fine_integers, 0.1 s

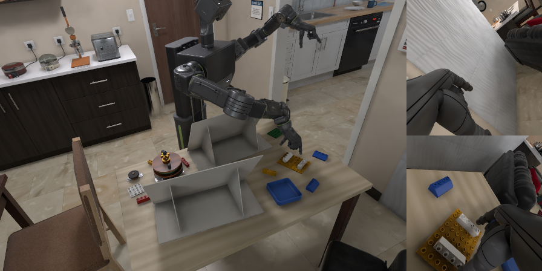R 513 -27 81, -10 -1 -99, 99 -10 -10, 61, tips 13 -10 103, 13 89 104, 5 36 62, -9 34 55, -18 34 49. L 430 372 452, 34 0 -94, -94 0 -34, 55, tips 13 6 104, 12 -86 105, 5 -36 62, -9 -34 55, -19 -34 49. Base. Camera 742 -967 817, -51 64 -57, 81 57 -8
51311,-2707,8053,-22850,-20608,1220,6054,1272,-1038,10329,1330,8907,10386,517,3646,6248,-853,3388,5549,-1833,3375,4909,43029,37215,45235,-20299,20342,-3568,5497,1294,648,10422,1222,-8569,10489,526,-3649,6235,-869,-3407,5547,-1866,-3387,4896,0,0,0

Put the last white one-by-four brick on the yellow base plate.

51263,-2613,7889,-21405,-23118,1636,6031,1338,-1033,10337,1323,8920,10387,507,3601,6246,-861,3319,5510,-1816,3373,4913,43019,37218,45229,-20290,20336,-3562,5508,1249,723,10428,1223,-8570,10508,528,-3647,6186,-869,-3407,5558,-1848,-3388,4900,-10,-2,5
